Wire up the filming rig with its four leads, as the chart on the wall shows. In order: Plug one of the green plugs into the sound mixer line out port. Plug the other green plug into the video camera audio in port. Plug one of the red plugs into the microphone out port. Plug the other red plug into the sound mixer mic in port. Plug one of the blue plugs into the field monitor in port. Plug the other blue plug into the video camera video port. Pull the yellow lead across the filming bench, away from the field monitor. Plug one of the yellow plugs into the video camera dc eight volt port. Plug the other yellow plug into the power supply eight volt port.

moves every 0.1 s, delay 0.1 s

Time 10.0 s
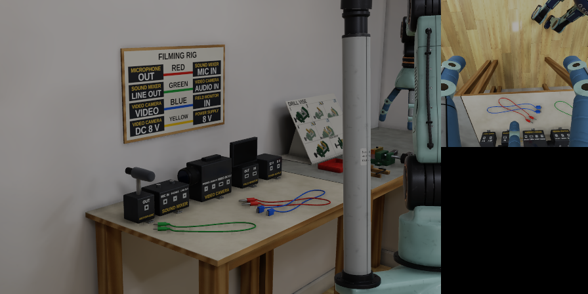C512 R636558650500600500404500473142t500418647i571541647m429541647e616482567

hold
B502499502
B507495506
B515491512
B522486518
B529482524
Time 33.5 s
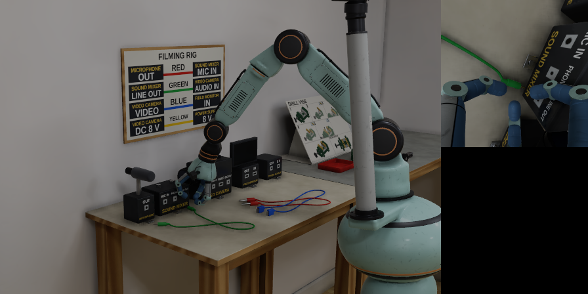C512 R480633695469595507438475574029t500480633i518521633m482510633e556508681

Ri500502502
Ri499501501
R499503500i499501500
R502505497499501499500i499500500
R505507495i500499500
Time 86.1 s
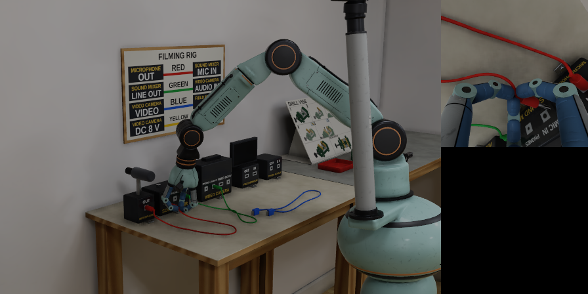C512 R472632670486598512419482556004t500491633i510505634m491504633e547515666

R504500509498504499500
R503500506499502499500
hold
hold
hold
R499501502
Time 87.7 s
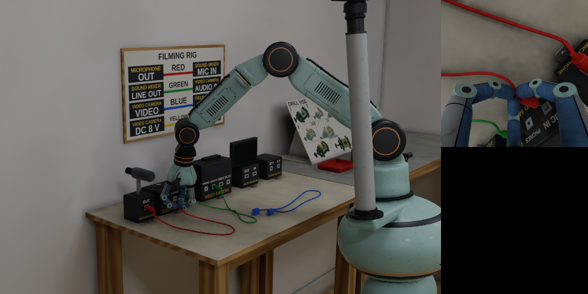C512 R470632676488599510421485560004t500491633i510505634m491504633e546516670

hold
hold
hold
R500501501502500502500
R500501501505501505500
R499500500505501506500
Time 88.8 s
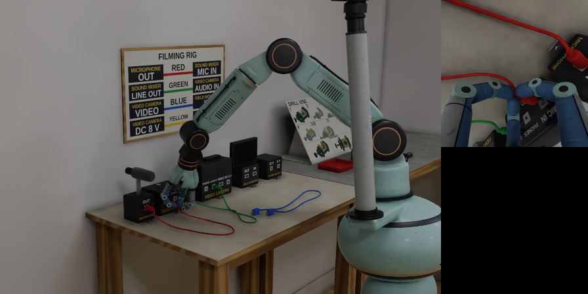C512 R469632677476595521425469558004t500490633i510504633m491503632e548514668

R495500505
R495500505
R494500505
R495500504
R496500504
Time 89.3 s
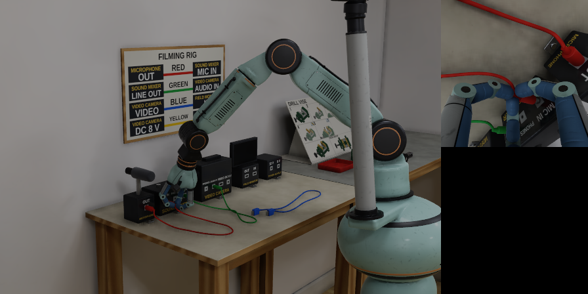C512 R468632678476595521425468558004t500490633i511503633m491502632e548514668

hold
hold
R496500503
R494500505
R493500506
R493500506
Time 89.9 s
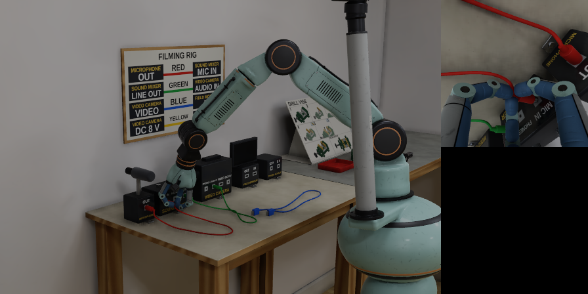C512 R467632679476595521425468558004t500489633i511502633m491500631e547515668

R492500507
R491499507
R493500506
R494499506
R493499506
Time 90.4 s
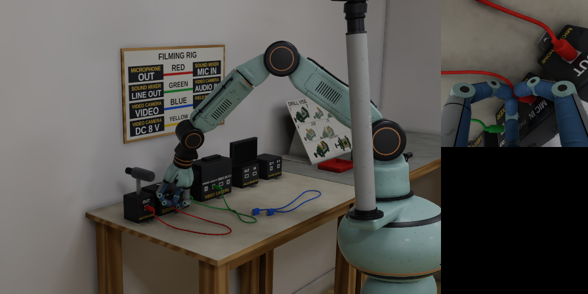C512 R465632680476595521425468558005t500489633i511501633m491500631e546516669

R493499507
R493499507
hold
hold
R500500501i496504499m502505501
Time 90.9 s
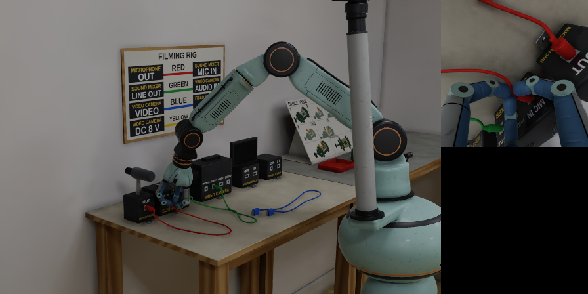C512 R464631681476595522425468558007t500487634i511500633m491498631e546516669

R505501496t500503498i498505499m500506501
R506500495t500498499i502505500m496506501
R506498494t500494499i504506500m494507501
R506491494i504504500
R506484495i503503500
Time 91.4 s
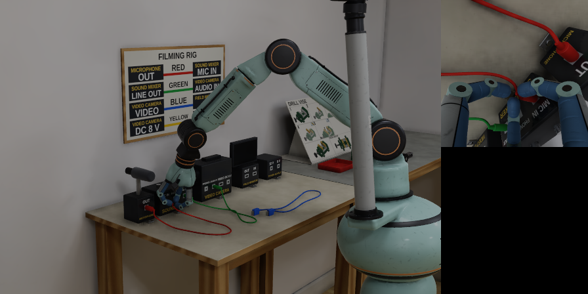C512 R467631679476595521425468558014t500485633i514507633m487507632e548514668

R507477494
R509475494t500497500i503502500m497502500
R514482497500496499500
R519489502500490497500
R530485507500480494500t500499500
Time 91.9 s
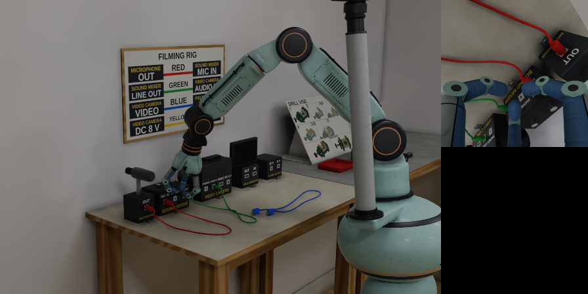C512 R473620676475595520422468554023t500480633i518510633m483510633e555506667

R540477510501470491500
R543473510503464490500
R540474509504462490500
R539475508506462490500
R540476508508462491500
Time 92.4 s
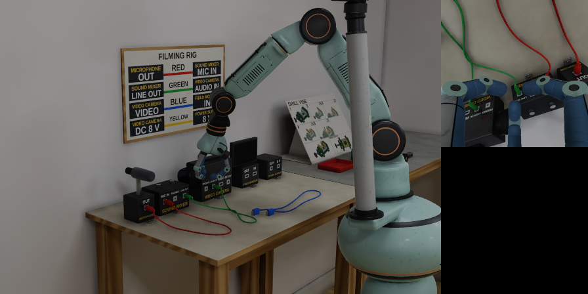C512 R494607681481597512402481497025t500480633i518510633m483510633e572493671

R542477508509462492500
R545478509509462494500
R547480510509465496500
R548481510509470497500
R544483509506482498500
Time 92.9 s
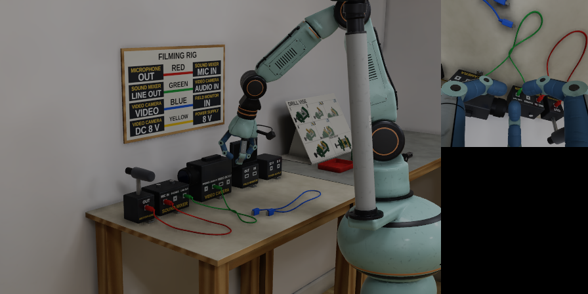C512 R518595686481597516426496433025t500480633i518510633m483510633e596483670

R538486508502493499500
R526491506
R515495504
R506498501
hold
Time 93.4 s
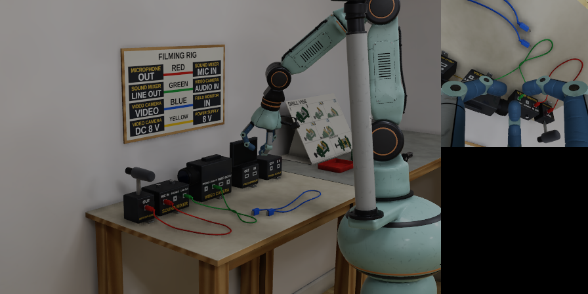C512 R533590689480596517434499425025t500480633i518510633m483510633e616479668

hold
hold
R500501500
R500506500500500499500e499506500
R501513500e500514501
R501518499e502521500
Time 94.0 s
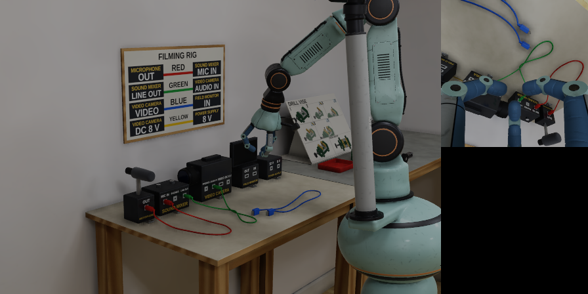C512 R533592689481597516434500425025t500480633i518510633m483510633e616480668

R501520499e502523500
R500525500e499523501
R499524501e499522501
R499520501e501521500
R499518500e501521500
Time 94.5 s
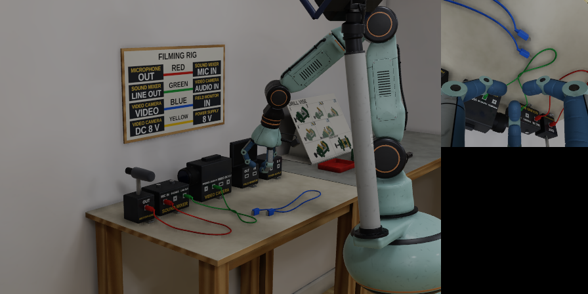C512 R534605689481597517434500425025t500480633i518510633m483510633e616492668

R500519500e501521500
R500519501e501520501
R499522501e499520501
R499522500e499520501
R500521500e500520501
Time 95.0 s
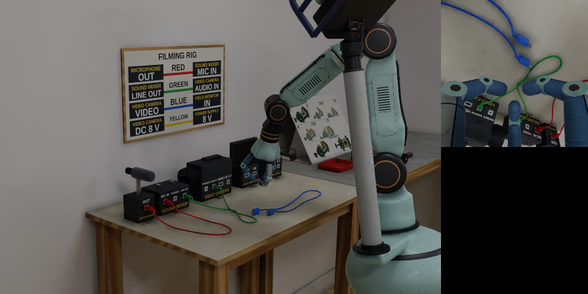C512 R534615689481597517434500425025t500480633i518510633m483510633e616503668

R500520500e500519501
R500520500e500520502
R499520500e501520502
R500521500e500521502
R500520500e502521502
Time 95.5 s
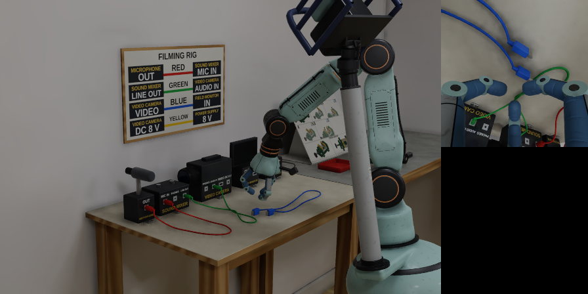C512 R533627689481597517434500425025t500480633i518510633m483510633e615514669

R500514500e506521502
R500508500e505515501
hold
hold
hold
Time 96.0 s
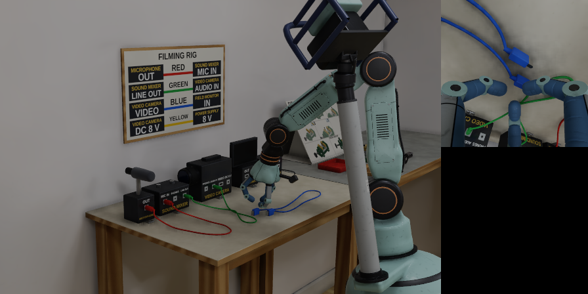C512 R533632689481597517434500425025t500480633i518510633m483510633e617523670

hold
hold
R504502505
R507505509501501501500
R506511507
R502516503500500500500
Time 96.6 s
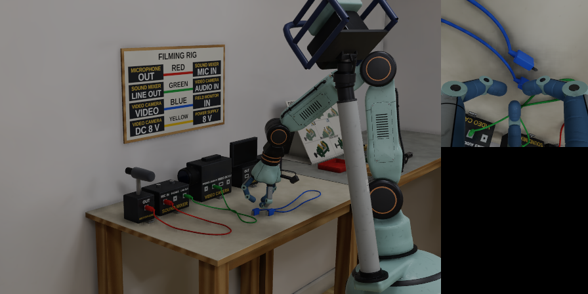C512 R535634691480597517434500425025t500480633i518510633m483510633e618523670

R500515500
R500510500
R500505500
R500503500
hold
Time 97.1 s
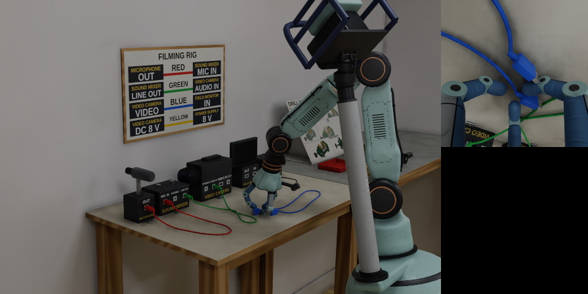C512 R535639692480597517434500425024t500480633i518510633m483510633e614523671

hold
Rt500505500i495497500m504497500
hold
Rt500505500i495497500m505497500
Rt500504500i495497500m505498500
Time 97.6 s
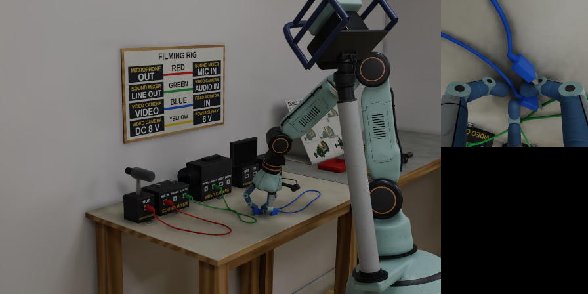C512 R535640692480597517434500425016t500484633i514508633m486508633e614523671

Rt500504500i495497500m505498500
Rt500504500m504498500
Rt500502498i496498497m504498497
Rt500505496i491495493m509495493
Rt500508494i487493490m513493490
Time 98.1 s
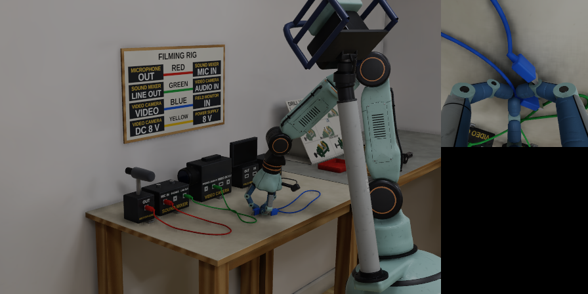C512 R535640692480597517434500425006t500489632i510505633m490505632e614523671

R500497500
R500494500t500504498i492496494m508497495
R500491500t500501500i495498497m505499498
R499488500i496498498
R500486500t500501500m505499498
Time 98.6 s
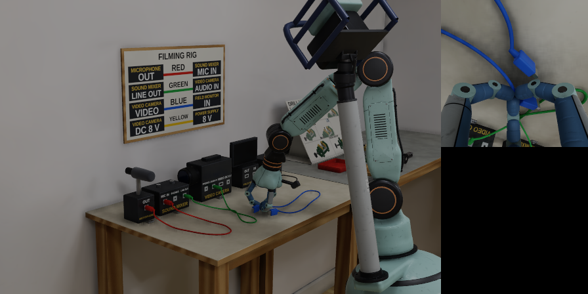C512 R535637692480597517434500425003t500491631i508504632m491503632e616523670

R500485500m504500498
R500490500t500501500
Ri496499498m504500499
hold
hold
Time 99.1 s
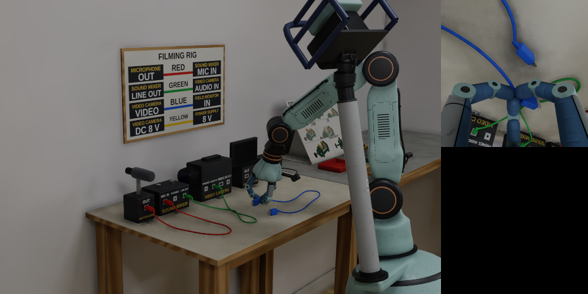C512 R535632692480597517434500425003t500490632i509504633m491503632e619523669

hold
R501495505
R503490513500503500500m503500498
R506484524499517501500i497499498
R507482532498531501500t500501500m503500499
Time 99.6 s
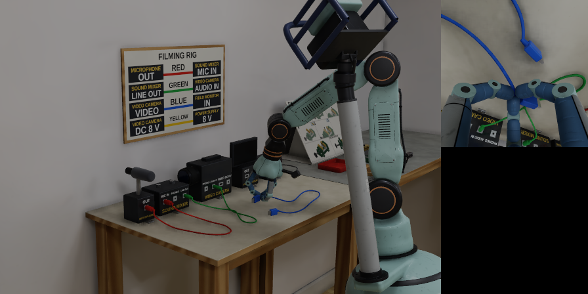C512 R536629696481597518430499429003t500491632i509505633m491503633e620523669

R507485535493538498500t500500501m502500499
R507490533487539496500
R506494532481538497500
R506497530477536499500i497499498
R507499530475536502500
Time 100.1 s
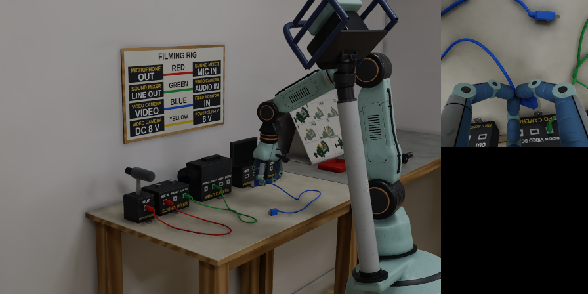C512 R540623713494600503400495492004t500490633i509505634m491504633e613523669

R507500530474535505500
R508501529473533510500
R509501530473531514500
R509502531473528517500
R509503533473524521500
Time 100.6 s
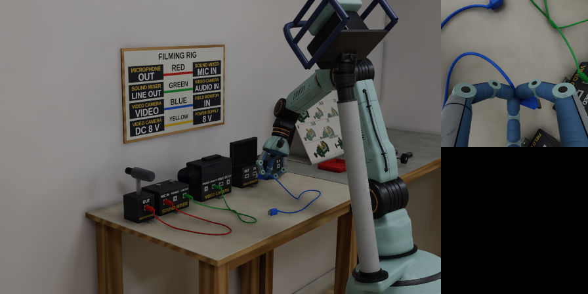C512 R544622729467586462417493556004t500490633i509505634m491504633e602528682

R510503537472515524500
R510504541472506526500
R508508546474502525500
R505512547478501520500
R500515537488501511500
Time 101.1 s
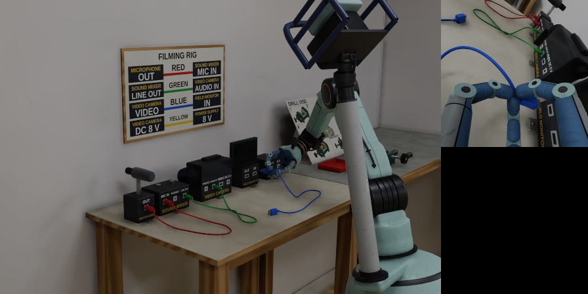C512 R548623751430537439433496574004t500490633i509505634m491504633e601545716

R495517527496500504500
R493514515
R494511507
R496506502
hold
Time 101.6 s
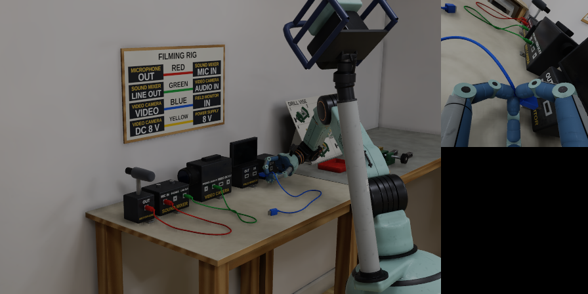C512 R546630762428528436433497574004t500490633i509505634m491504633e601561732

R500500500500501500500
hold
hold
hold
R498500500498500499500
R497499501495501498500
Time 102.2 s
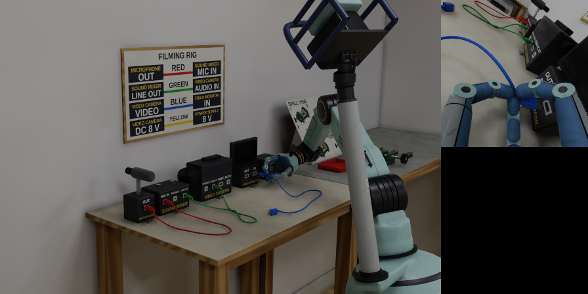C512 R546630762427528437434497575004t500490633i509505634m491504633e601561732

R495498502492502497500
R495498501490502496500
R496499501491502496500
R497499501495502498500
hold
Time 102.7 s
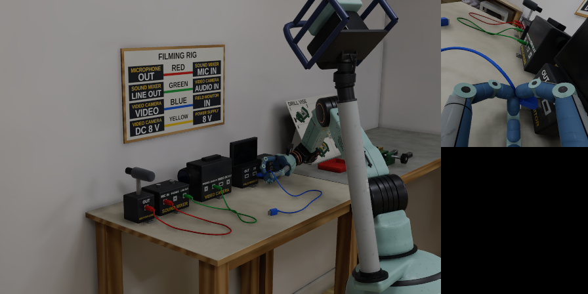C512 R544629763427523436437512576004t500490633i509505634m491504633e600564733

R499500500499500500500
hold
R500500500
hold
hold
R499500501
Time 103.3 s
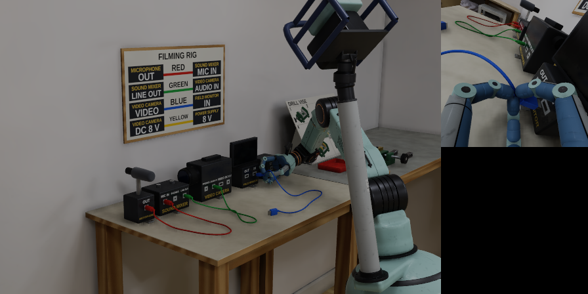C512 R543629763427522436437514577004t500490633i509505634m491504633e600564733

R498499502
R497499503
R497500503
R497500502
R498500502
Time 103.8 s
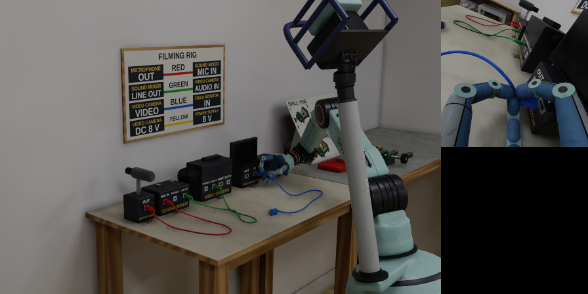C512 R542629764427522436437514576004t500490633i509505634m491504633e599565734

R497500503m502501499
R497500503
hold
Ri497500499
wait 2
R499501502503501503500
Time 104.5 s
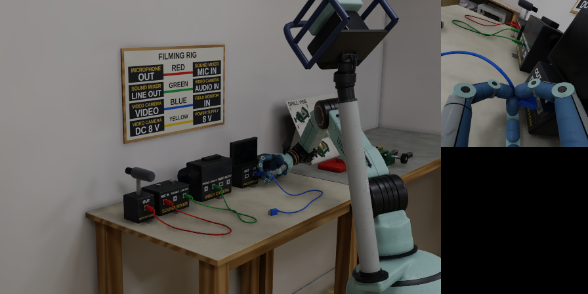C512 R541629765427522436437514576004t500490633i509504634m490502633e599566734

R499502502506502506500t500501499
R500502502507502507500
R500502502507502507500
R499502502507503507500
R499502502507503507500
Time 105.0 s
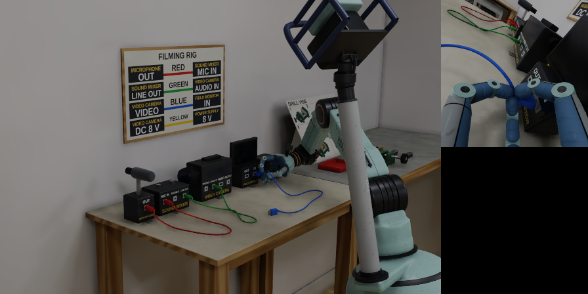C512 R541630765423520440439500579004t500489633i509504634m490502633e600565734

R499503502507502507500
R499503502508502507500
R499502502508503507500
R499501502507502506500
R498501503504501504500
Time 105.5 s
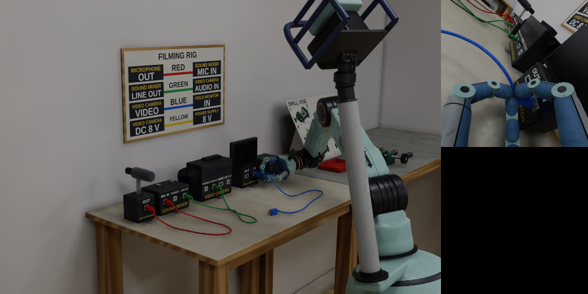C512 R541631766417518446444482581004t500489633i509504633m490501633e601563733

R497501504
R497500504
R496500504
R496500505i497500498m504503499
R495500505m505503499
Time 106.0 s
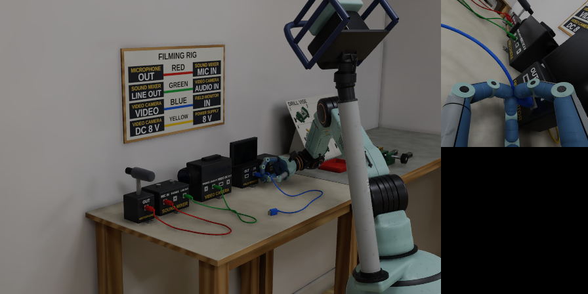C512 R541631766416516448445477580005t500489633i509503633m490500632e601564734

Rt500503499i496500498
Rt500504498i495501497m506503498
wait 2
R495500504t500505498i494500497
R494500506i493500497m507503497
R494501506t500506498
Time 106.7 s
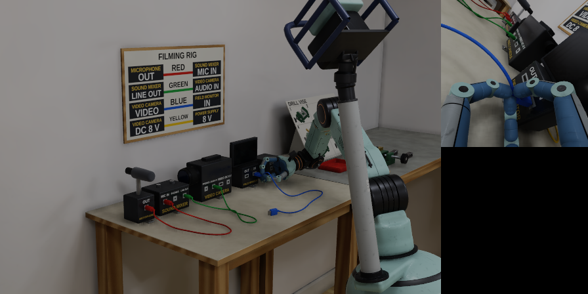C512 R541631767416516448445477580005t500488632i509501632m490498632e600564734

R493501506
R494500505t500505498
R494500506i494501497m506504498
R494501506t500505498i494501498
Rm505505499
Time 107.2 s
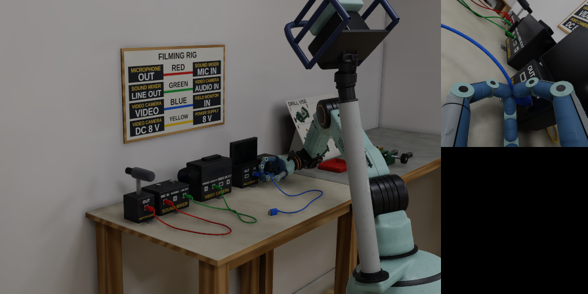C512 R540631768417516447445477580005t500488633i509500632m491497632e600565734

Ri494502498
hold
R495501504t500505498i496501498m504504499
R500501500502501499500t500503498i498502498m501505499
R505500496504500497500t500499499i503505500m497508500
R507500494506500495500t500495500i506507501m494509501
R509499496508500493500i505507501m494507501
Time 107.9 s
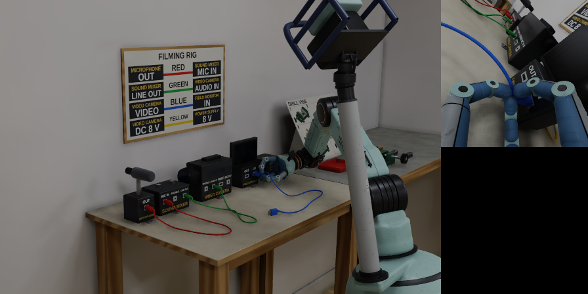C512 R540631767417519448445476580006t500488632i510503632m490501632e601563733

R511496500510500491500i505504500m496506501
R513493504512500489500m499503500
R515487504516499486500i501500500
R516483501518499484500t500497500i502501500m497502500
R512488492513497488500
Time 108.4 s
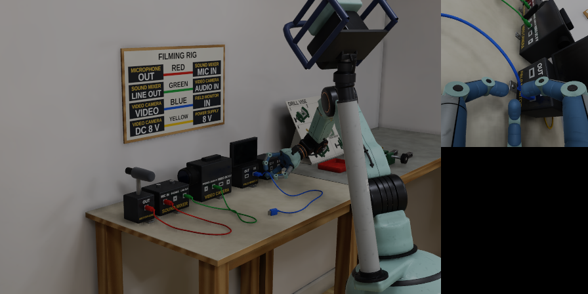C512 R547628768423545455440470574020t500482633i516510633m485509633e603551724

R508496483507492491500m498501500
R506499468509484488500
R506498454514476484500
R503498448518472483500
R499498450520471483500
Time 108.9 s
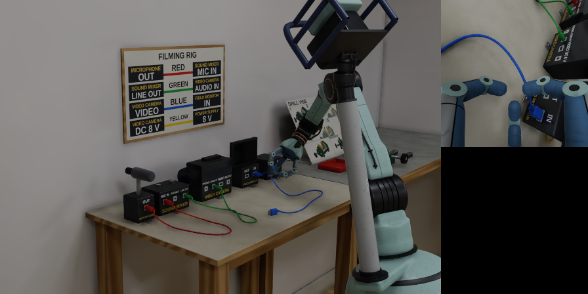C512 R553626754447572455418471550025t500480633i518510633m482510633e601539708

R496498452523472485500
R494499451525472487500
R494499451526473490500
R494499452526473494500
R494499450526475498500
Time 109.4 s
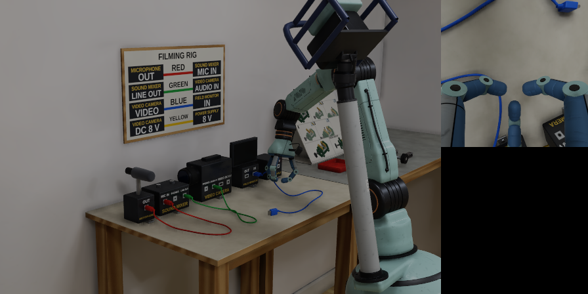C512 R552626727489597478401487490025t500480633i518510633m482510633e604526678

R495500447526477501500
R495502444523479503500
R495506445518482505500
R495511454510490504500
R496515465503497501500
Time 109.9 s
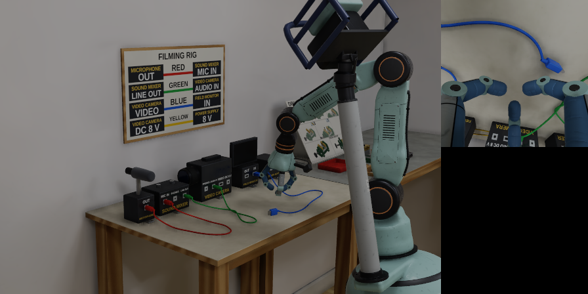C512 R549627699487597520415499447025t500480633i518510633m482510633e629522664

R498515479
R499511489
R500506496
hold
R500500500
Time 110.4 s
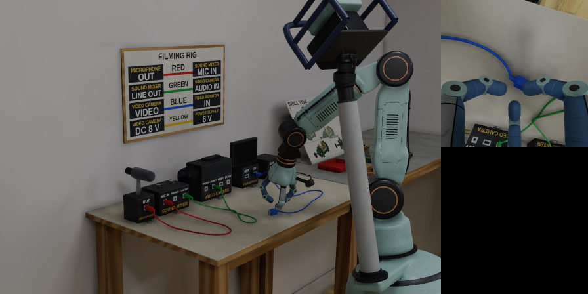C512 R548633688486596522416500445025t500480633i518510633m482510633e628523669

hold
R501500501
R505500504
R508502507
R506509505
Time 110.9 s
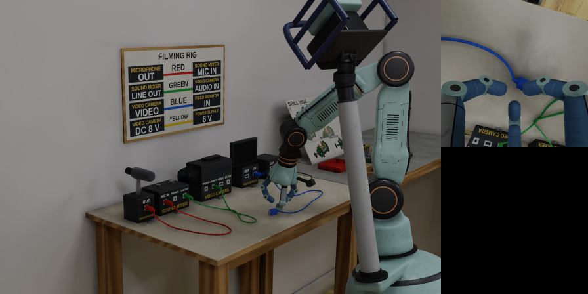C512 R550633689486597522416500445025t500480633i518510633m482510633e629523668

R502516502
R500515500
R500509500
R501504500
R501502500
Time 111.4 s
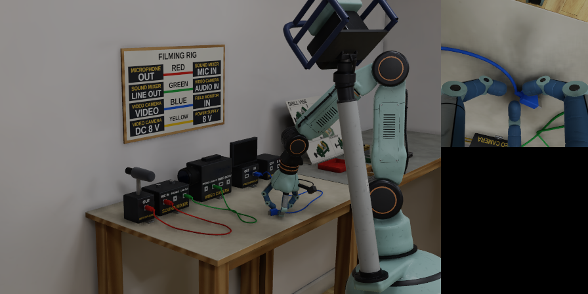C512 R551639690486597522416500445025t500480633i518510633m482510633e626523668

R500501500
hold
Rt500506500i496497500m504498500
hold
Rt500505500i496497500m504497500
Rt500504500i495498500m504497500
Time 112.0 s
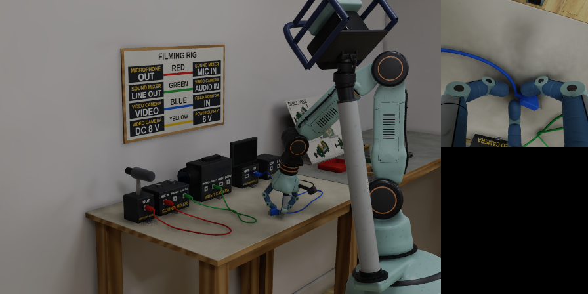C512 R551640690486597522416500445018t500484633i515508633m485509633e625523668

Rt500504500i495498500m504497500
Rt500504500i495498500m505498500
Rt500502498i496498497m504498497
Rt500500499i499499499m501500499
Rt500503498i495497497m505498497
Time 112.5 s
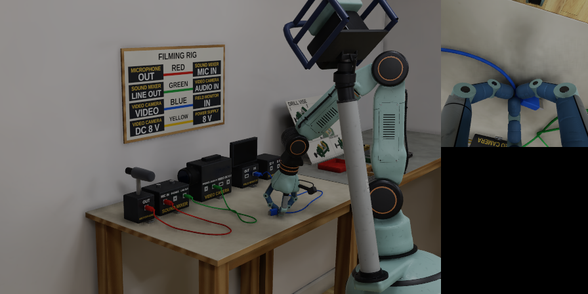C512 R551640690486597522416500445006t500490632i510506633m490505632e626523668

R500497500t500504499i494497497m506498497
R500494500t500503499i495497497m505498497
R500491500t500502499i494497497m506498497
R500488500t500503498i493497496m507497496
R500485500i493497495
